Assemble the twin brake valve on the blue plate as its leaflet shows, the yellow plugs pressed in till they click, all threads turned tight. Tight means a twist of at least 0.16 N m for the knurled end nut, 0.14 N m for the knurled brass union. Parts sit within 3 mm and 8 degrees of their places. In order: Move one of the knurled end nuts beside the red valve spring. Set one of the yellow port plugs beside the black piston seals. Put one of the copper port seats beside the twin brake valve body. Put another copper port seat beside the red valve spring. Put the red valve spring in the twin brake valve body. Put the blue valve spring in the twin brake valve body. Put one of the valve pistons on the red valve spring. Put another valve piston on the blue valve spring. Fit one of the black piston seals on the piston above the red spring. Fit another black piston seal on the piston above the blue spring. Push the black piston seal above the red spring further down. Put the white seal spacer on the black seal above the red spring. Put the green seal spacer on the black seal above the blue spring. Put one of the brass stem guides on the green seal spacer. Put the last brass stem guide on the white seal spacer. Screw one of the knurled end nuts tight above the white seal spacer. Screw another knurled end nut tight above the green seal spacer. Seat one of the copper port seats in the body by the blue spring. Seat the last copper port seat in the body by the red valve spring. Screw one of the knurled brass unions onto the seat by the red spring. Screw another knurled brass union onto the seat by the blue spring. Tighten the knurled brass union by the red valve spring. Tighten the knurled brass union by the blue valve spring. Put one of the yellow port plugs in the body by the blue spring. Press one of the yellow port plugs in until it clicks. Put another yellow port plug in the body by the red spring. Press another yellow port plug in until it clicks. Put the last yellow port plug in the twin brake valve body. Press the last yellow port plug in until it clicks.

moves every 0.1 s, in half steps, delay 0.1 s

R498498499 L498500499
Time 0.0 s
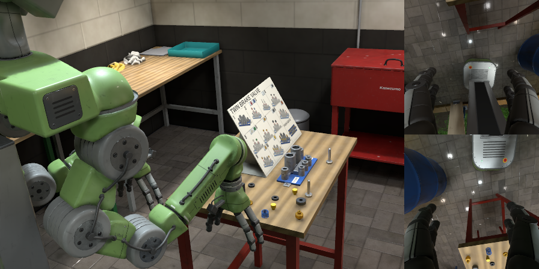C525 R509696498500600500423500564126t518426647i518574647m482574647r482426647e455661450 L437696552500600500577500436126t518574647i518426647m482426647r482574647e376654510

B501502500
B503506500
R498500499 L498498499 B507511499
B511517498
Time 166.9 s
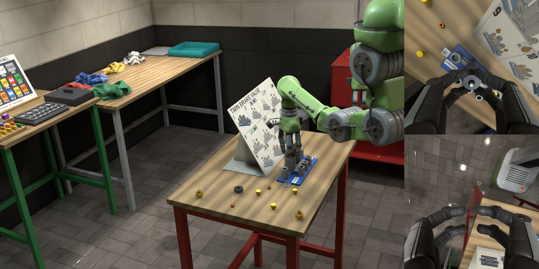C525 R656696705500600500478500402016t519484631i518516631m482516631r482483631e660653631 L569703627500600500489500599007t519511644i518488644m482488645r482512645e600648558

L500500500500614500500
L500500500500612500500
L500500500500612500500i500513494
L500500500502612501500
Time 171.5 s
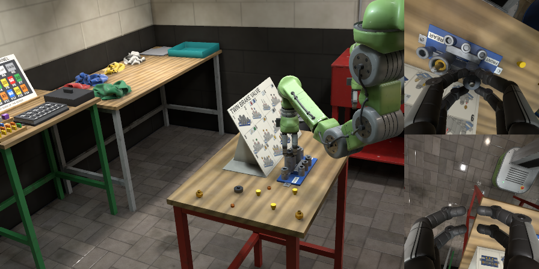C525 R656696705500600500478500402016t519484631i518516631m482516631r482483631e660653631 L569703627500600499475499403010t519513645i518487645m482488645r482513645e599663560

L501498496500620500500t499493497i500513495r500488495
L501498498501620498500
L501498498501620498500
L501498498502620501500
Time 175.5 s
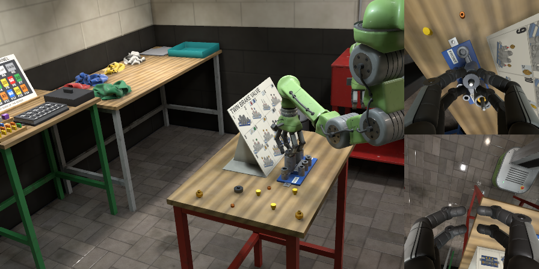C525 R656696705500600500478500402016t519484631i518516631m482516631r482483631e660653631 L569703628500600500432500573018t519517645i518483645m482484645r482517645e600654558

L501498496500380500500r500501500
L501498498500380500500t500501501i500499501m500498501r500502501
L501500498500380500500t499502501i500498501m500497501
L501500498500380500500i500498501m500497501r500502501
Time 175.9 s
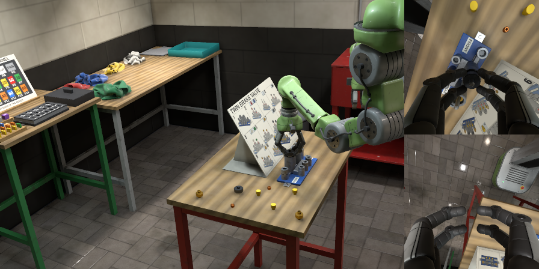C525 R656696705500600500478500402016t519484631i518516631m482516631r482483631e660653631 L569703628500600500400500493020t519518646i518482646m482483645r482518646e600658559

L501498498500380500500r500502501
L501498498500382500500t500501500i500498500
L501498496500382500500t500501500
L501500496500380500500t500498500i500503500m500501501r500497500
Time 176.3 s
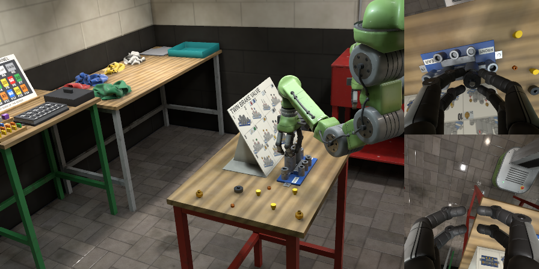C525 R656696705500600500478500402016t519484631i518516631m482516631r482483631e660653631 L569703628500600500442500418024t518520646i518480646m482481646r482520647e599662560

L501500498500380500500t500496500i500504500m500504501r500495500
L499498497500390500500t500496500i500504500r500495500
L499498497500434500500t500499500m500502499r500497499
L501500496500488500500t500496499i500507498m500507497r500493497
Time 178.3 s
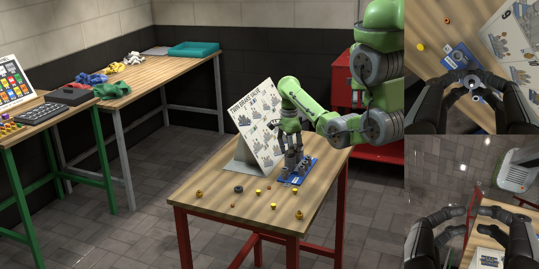C525 R656696705500600500478500402016t519484631i518516631m482516631r482483631e660653631 L569703627500600500478500598010t519513645i518487645m482489645r482512645e600654558

L500496500502620501500
L500496500502620501500
L500496500500620500500
L500496500500620500500
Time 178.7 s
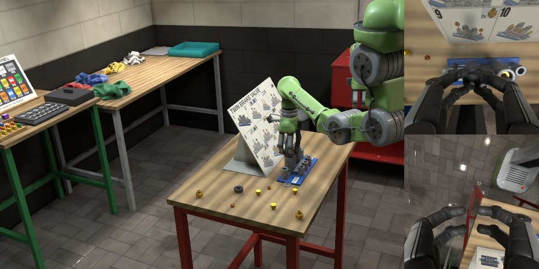C525 R656696705500600500478500402016t519484631i518516631m482516631r482483631e660653631 L569703627500600500562500578010t519513645i518487645m482489645r482512645e600650558

L500496500502620501500
L500496500502612501500
L500496500500572500500
hold
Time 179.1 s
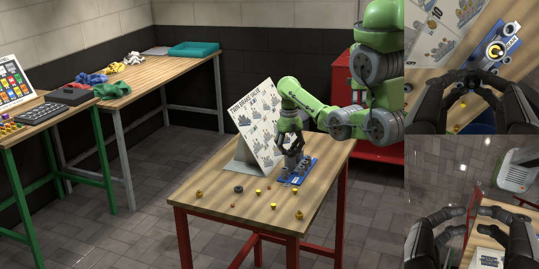C525 R656696705500600500478500402016t519484631i518516631m482516631r482483631e660653631 L569703627500600500600500507010t519513645i518487645m482489645r482512645e601647557

hold
hold
L501498498500500500500t499493497i501514494m501511495r501488495
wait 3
L503498499502496501500t499495498i501509496m501507497r501493497
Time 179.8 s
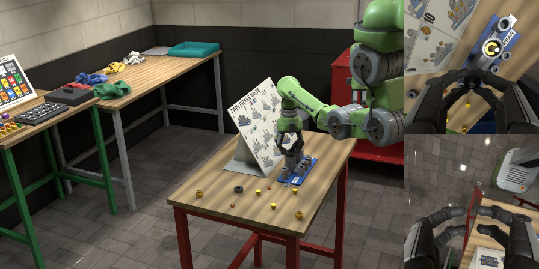C525 R656696705500600500478500402016t519484631i518516631m482516631r482483631e660653631 L569703627500600499600500502010t519513645i518487645m482489644r482512645e600646557

L503496499502494501500t500499500i500502500m500501500r500499500
L502496501500492500500t500501500i500499500m500499500r500501500
L502496501500484500500t500501500i500499500m500499500r500501500
L503496499500450500500t500502499i500498499m500499499r500502499
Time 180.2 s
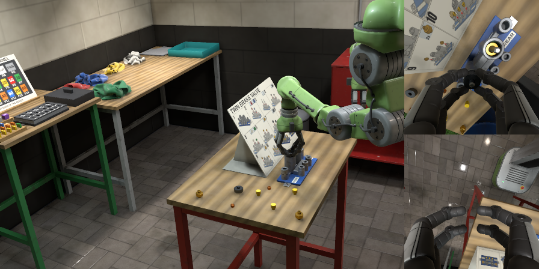C525 R656696705500600500478500402016t519484631i518516631m482516631r482483631e660653631 L569703627500600500600500505013t519515646i518486646m482487645r482513646e601646557

L501496498502412501500m500498500r500502500
L501496498500392500500t500502500i500498500
L501498498500390500500t500501500m500500499r500501500
L501498498500390500500
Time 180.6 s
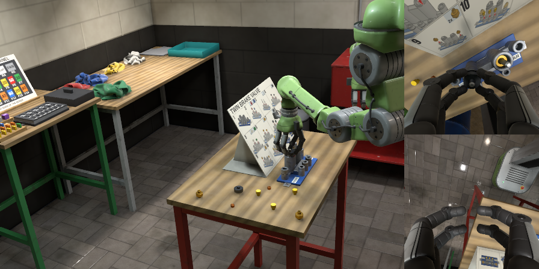C525 R656696705500600500478500402016t519484631i518516631m482516631r482483631e660653631 L569703627500600500582500557017t519517645i518484645m482484645r482516645e600649558

L501500498500390500500t500499500
L501500498500390500500
L501500496500390500500m500502500
L503498497500390500500
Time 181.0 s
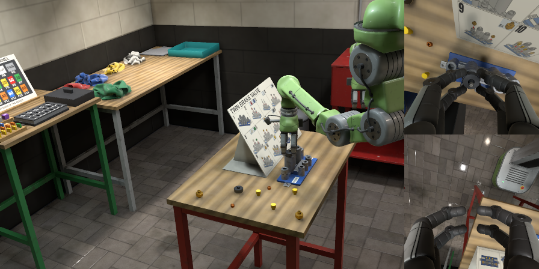C525 R656696705500600500478500402016t519484631i518516631m482516631r482483631e660653631 L569703627500600500515500599018t519516645i518483645m482483645r482516645e600652558

L501498498500390500500
L501500498500390500500m500502499
L501500498499390502500
L501498498500390500500
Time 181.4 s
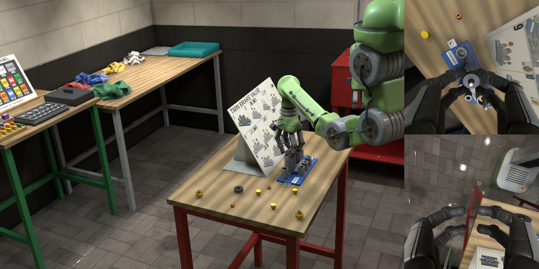C525 R656696705500600500478500402016t519484631i518516631m482516631r482483631e660653631 L569703627500600500438500578018t519516645i518483645m482484645r482516645e600656559

L501498498500390500500
L499500496500390500500
L501498498500390500500
L501498498500388500500
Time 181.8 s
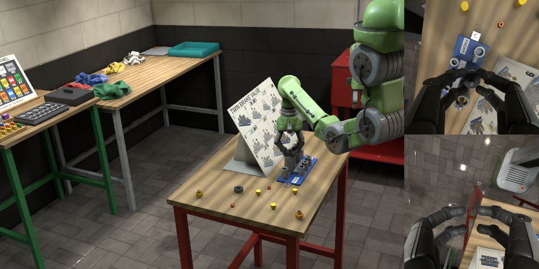C525 R656696705500600500478500402016t519484631i518516631m482516631r482483631e660653631 L569703627500600500400500508018t519516645i518483645m482485644r482516645e600660560

L501498498500390500500m500500501
L501500496500390500500
L501500496500390500500
L501500498500390500500
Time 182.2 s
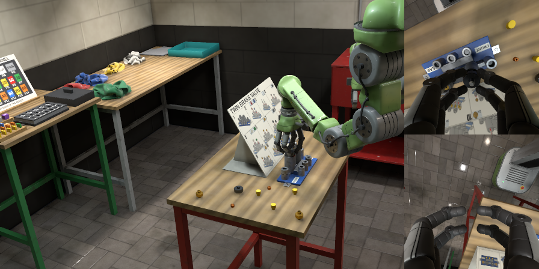C525 R656696705500600500478500402016t519484631i518516631m482516631r482483631e660653631 L569703627500600500427500432018t519516645i518483645m482485645r482516645e599663560

L501500498500390500500t499501501i500500501m500500501r500500501
L501498498500390500500t499499501i500502501m500502501r500501501
L501498496500398500500r500503501
L501498496500438500500t500497501i500504501
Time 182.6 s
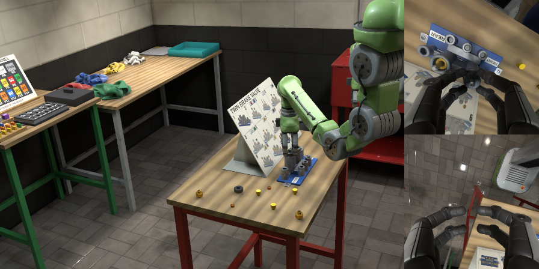C525 R656696705500600500478500402016t519484631i518516631m482516631r482483631e660653631 L569703628500600500500500400018t519517646i518483646m482485646r482517646e599666561

L501498498500482500500t500498499i500505498m500505498r500495498
Lt500490496i500515494m500517493r500482494e506470489
Lt500483492i500524488m500526487r500473488e506472489
L501498496502502501500t500488495i500516493m500518492r500482493
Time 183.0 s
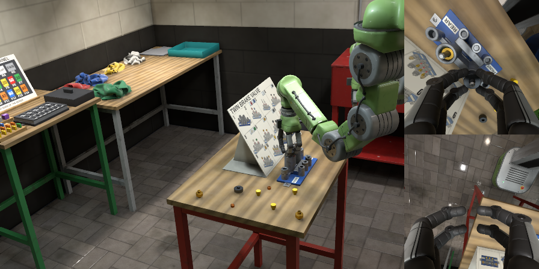C525 R656696705500600500478500402016t519484631i518516631m482516631r482483631e660653631 L569703628500600499526499403011t518514646i518488645m482487646r482515645e599667562

Lt500491495i500514493r500485493
Lt499491496
L501498496500508500500r500484493
L501498496500546500500
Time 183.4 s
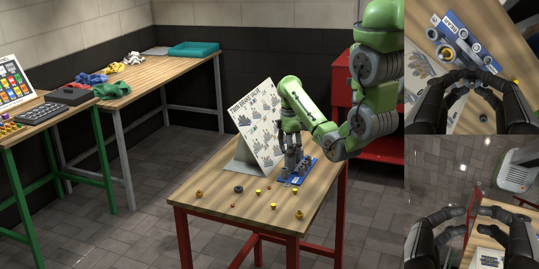C525 R656696706500600500478500402016t519484631i518516631m482516631r482483631e660653631 L569703628500600500526500403008t519512645i518489645m482489645r482513645e599667561

L501498496500588500500
L501498496500606500500
L501498496500610500500t500489495i500517491m500519490r500481491
L499498497500612500500t500487494i500520490m500522489r500478490
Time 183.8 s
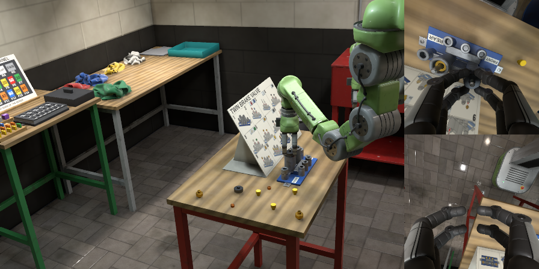C525 R656696705500600500478500402016t519484631i518516631m482516631r482483631e660653631 L569703627500600500473500404008t519512645i518489645m482489645r482513645e599665561

L499498497500612500500t499485493i500522488m500524487r500476488
L499498497500610500500
L499498497500610500500
L499498497500610500500
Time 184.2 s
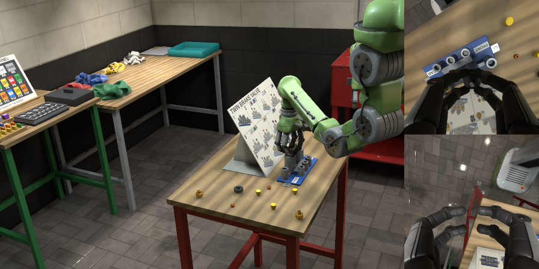C525 R656696705500600500478500402016t519484631i518516631m482516631r482483631e660653631 L569703627500600500411500455006t519511645i518489645m482490645r482512645e599663560

L499498497500610500500
L499498497502612501500
L499498497502612501500
L499498497500610500500
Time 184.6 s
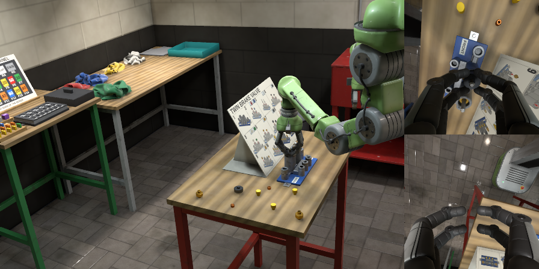C525 R656696705500600500478500402016t519484631i518516631m482516631r482483631e660653631 L569703627500600500406500535006t519511645i518489645m482489645r482512645e600660559

L498498499499608502500
L500498500501598503500
L501498498502588501500
L500498500500582500500
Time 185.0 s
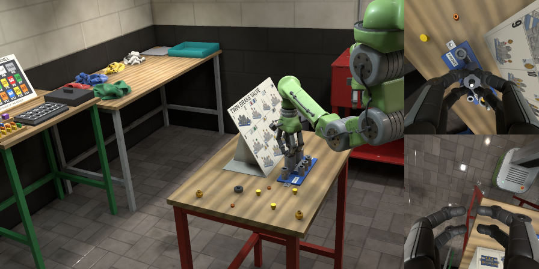C525 R656696705500600500478500402016t519484631i518516631m482516631r482483631e660653631 L569703627500600500458500591006t519511645i518489645m482489645r482512645e600656559

L500498500500580500500
L500498500500580500500
L500498500502580501500
L500498500502580501500
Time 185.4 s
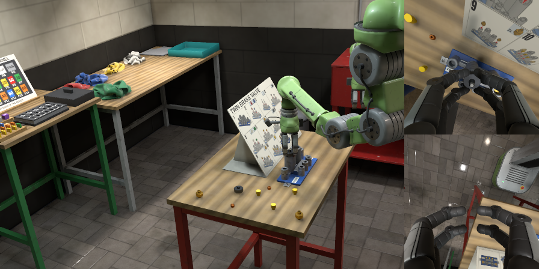C525 R656696705500600500478500402016t519484631i518516631m482516631r482483631e660653631 L569703627500600499517501598006t519511645i518489645m482489645r482512645e600654558

L500498500500582500500
L500498500500582500500
L499496502502582501500t498489494i500522489m500520489r500480490
L499496502502582501500t497492496i500521490m500516491r500482491
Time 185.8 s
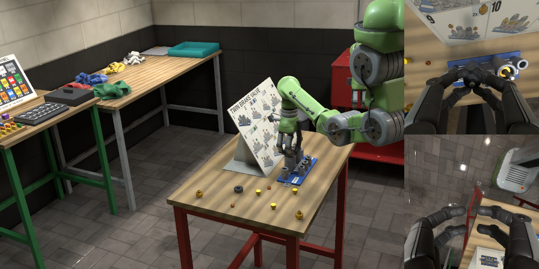C525 R656696705500600500478500402016t519484631i518516631m482516631r482483631e660653631 L569703627500600499569501572005t522508644i518487645m482494644r482510644e600651558

L501494504502578501500t496497498i500518492m500510494r500487494
L501494504502560501500t495503501i500513494m500503497r500491496
L502494505500540500500t495509504i500510496m500498500r500494498
L504500499500484500500t495511505i500508497m500493503r500494498
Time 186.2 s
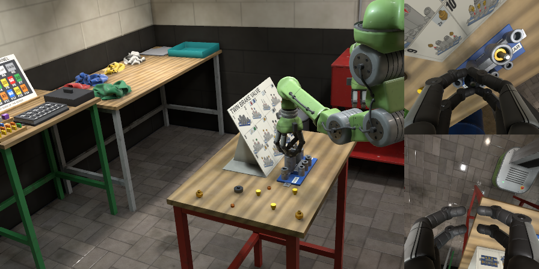C525 R656696705500600500478500402016t519484631i518516631m482516631r482483631e660653631 L568703626500600500596500528000t523500640i518486645m482502640r482512645e601649557

L504502499t495506504i500511497m500497503r500490497
hold
Lm500499502
hold
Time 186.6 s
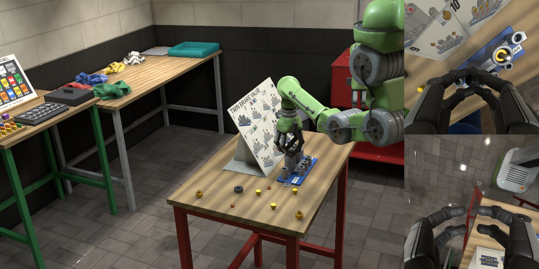C525 R656696705500600500478500402016t519484631i518516631m482516631r482483631e660653631 L568703626499600500594501534000t523502641i518488646m482500641r482510645e601650557

L504506501498504499500t495507503i500507498m500496503r500496499
L504506501499514497500t495508504i500505499m500494504r500498500
L506506502499520497500t495509504i500504498m500492504r500498499
L506504500501522498500i500503499m500491505r500499500
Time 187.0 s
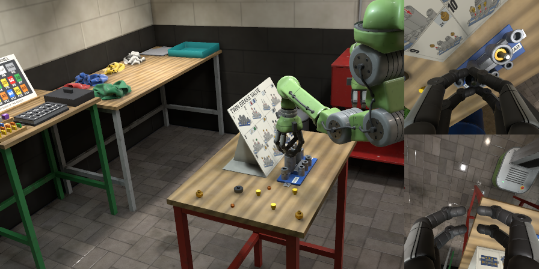C525 R656696705500600500478500402016t519484631i518516631m482516631r482483631e660653631 L568703626500600500596500529000t523502641i518487647m482501641r482511646e600649557

L506504500501524498500t495511505i500503499m500490505
L506504500500526500500i500502499
L503498499500492500500m500488506r500498499
Lt495510505i500504499m500489506r500495498
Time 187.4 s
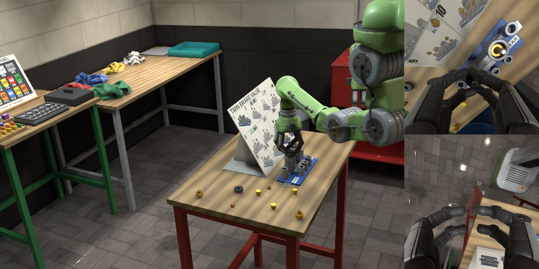C525 R656696705500600500478500402016t519484631i518516631m482516631r482483631e660653631 L568703626500600500599500513000t523500641i518487646m482503639r482514647e600648557

Lm500490506r500495499
hold
L504502499
L501500498500500500500
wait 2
